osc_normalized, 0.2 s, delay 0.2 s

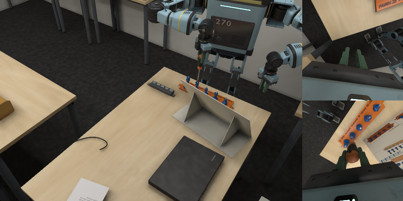R 368 -111 1001, 1 0 -100, 77 64 1, 33. L 328 277 866, 0 -1 -100, -71 -71 1, 21. Base. Camera 1688 98 1898, -67 -27 -69, -37 93 0

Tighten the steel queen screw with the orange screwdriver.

[0.006, 0.004, 0.006, 0.000, 0.003, 0.628, 1.00, 0.000, 0.000, 0.000, 0.000, 0.000, 0.000, 0.62, 0.000, 0.000, 0.000]
